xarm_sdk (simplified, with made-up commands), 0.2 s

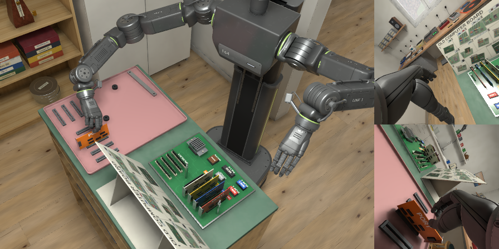R 645 -292 91, 37 9 -92, 20 96 18, 13, tips 12 27 104, 20 52 105, 5 52 105, -8 34 55, -18 33 50. L 500 364 340, 0 0 -100, -100 0 0, 81, tips 13 10 103, 18 -89 104, 3 -90 105, -11 -90 102, -24 -88 86. Base. Camera 1150 473 1202, -52 -35 -78, -61 79 4
right.set_servo_cartesian([644.6, -292.2, 90.7, 169.1, 19.9, 164.4])
right.set_gripper_position(132)
right.move_thumb(12.4, 26.8, 104.2)
right.move_index(19.7, 51.9, 105.5)
right.move_middle(5.3, 52.0, 105.1)
right.move_ring(-8.0, 33.8, 55.4)
right.move_little(-17.7, 33.2, 49.6)
left.set_servo_cartesian([500.3, 363.6, 340.4, 179.9, 0.0, -90.0])
left.set_gripper_position(850)
left.move_thumb(12.6, 10.3, 103.3)
left.move_index(17.7, -89.0, 104.3)
left.move_middle(3.4, -89.5, 105.2)
left.move_ring(-10.5, -90.1, 102.1)
left.move_little(-23.7, -87.9, 85.7)
base.move(0.0, 0.0, 0.0)

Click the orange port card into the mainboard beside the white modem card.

right.set_servo_cartesian([644.9, -292.7, 75.4, 169.1, 19.9, 164.4])
right.set_gripper_position(74)
right.move_thumb(12.4, 29.9, 104.2)
right.move_index(19.7, 47.4, 105.5)
right.move_middle(5.3, 48.5, 105.1)
right.move_ring(-8.0, 33.7, 55.4)
right.move_little(-17.5, 33.2, 49.6)
left.set_servo_cartesian([500.3, 363.5, 340.2, 179.9, 0.0, -90.0])
